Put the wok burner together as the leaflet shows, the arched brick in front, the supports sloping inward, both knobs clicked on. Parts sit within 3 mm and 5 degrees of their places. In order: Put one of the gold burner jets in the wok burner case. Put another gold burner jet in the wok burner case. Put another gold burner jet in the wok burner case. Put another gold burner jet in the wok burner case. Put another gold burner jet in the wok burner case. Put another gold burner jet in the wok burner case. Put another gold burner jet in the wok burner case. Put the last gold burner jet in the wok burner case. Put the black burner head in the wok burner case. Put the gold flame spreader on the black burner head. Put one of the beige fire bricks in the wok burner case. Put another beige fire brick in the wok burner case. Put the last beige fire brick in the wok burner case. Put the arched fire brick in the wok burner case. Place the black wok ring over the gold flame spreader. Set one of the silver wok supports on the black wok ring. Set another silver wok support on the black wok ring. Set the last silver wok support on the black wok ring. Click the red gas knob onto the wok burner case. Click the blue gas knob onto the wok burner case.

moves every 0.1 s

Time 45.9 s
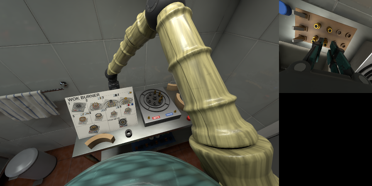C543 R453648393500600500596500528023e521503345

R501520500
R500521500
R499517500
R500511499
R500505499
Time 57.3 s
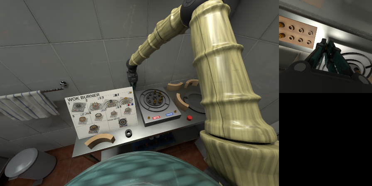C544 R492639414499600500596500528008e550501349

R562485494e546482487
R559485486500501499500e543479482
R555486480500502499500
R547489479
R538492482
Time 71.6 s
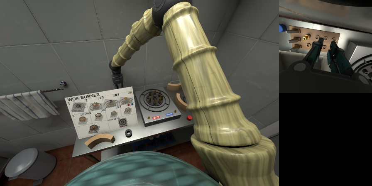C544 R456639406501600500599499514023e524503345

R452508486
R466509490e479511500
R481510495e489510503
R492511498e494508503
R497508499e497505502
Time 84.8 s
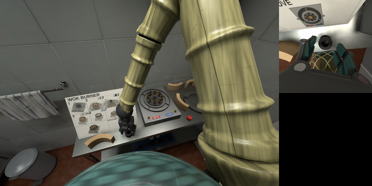C544 R484653319500600500599500487064e529484331

R499505502e511512515
R499511504e495511509
R498516502e483510505
R498518500e478510503
R500516499e486512506
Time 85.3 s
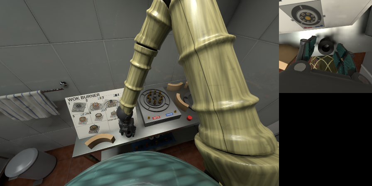C544 R484659320500600500599500487064e527491336

R501511500e497512509
R501506501e502508507
R500502500e501503503
hold
hold
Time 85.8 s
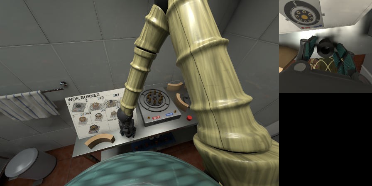C544 R484663320500600500599500487064e526494339

R499500500500500500460
R500500500500500500460
R500500500500500500460
R500500500500500500460
R500499500500500500490
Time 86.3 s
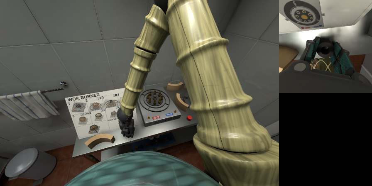C544 R484663320500600500599500487044e526494339

R500492500501500500490
R500483500501500500490e515488494
R501469501e534483493
R504456503e551478490
R507447508e567478490
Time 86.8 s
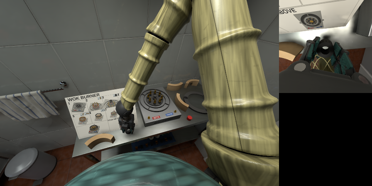C544 R485647321500600501599501487044e539486335

R510444513e575483489
R516446522e580490489
R523452530e577498488
R529463539e572504490
R534474545e563510492
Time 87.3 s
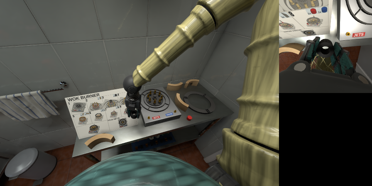C544 R496623336499600500599501487044e580482329

R536486549500500499500e553515497
R537496550e544518500
R538504551e538520502
R538508551e532521503
R538509551e529521504
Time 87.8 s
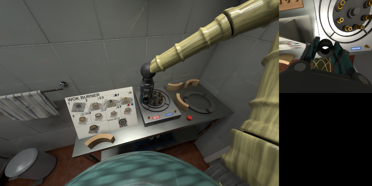C544 R516623363499600500599501487044e605492329

R537509550e526521504
R536509548e522520504
R533509545e518519504
R528509538e513517505
R522508530
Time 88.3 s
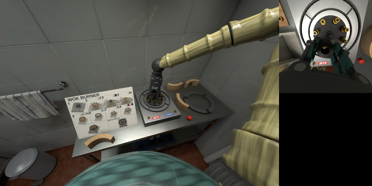C544 R533628386499600500599501487044e617503331

R515509520
R508510511
R503508505
R500505501
R500502499
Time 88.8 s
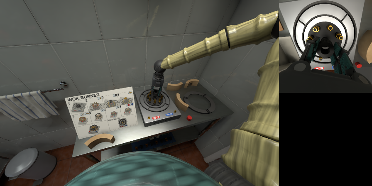C544 R537632391500600500599500487044e618506333

R500500499
hold
hold
R499499500
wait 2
R499502499
R498505499
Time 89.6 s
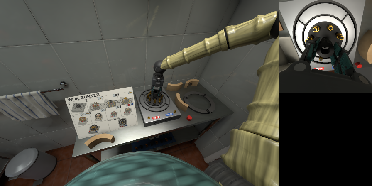C544 R536633391500600500599500487044e617506334

R498507499
R499507499e500506504
R499509500
R500511500
R500511500
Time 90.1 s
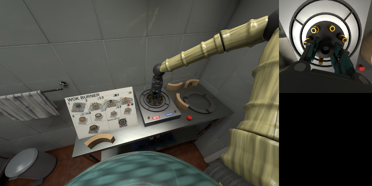C544 R536639391500600500599500487044e616509336

R499508499
R499503499
hold
R500500500
hold
R500501500500500500525
